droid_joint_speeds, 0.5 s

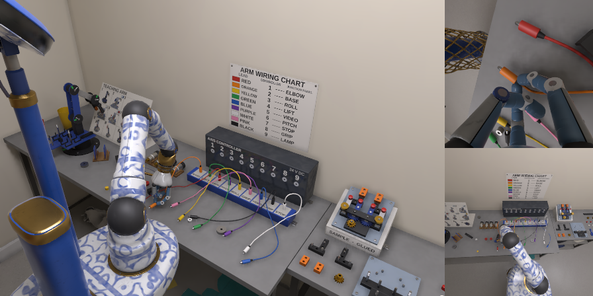R joints -41 52 -13 97 28 54 14, 380 260 829, -37 1 -93, 93 -5 -37, 14, tips 0 28 102, 8 1 143, -9 1 143. Torso joints 575. Base. Camera -372 -681 1841, 67 52 -53, 62 -79 1

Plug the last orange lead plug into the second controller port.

[-0.01, -0.06, -0.01, 0.02, -0.02, 0.04, 0.02, 1.00, 0.000, 0.000, 0.000, 0.000, 0.000, 0.000, 0.000, 0.000, 0.000, 0.000, 0.000, 0.000, 0.000]
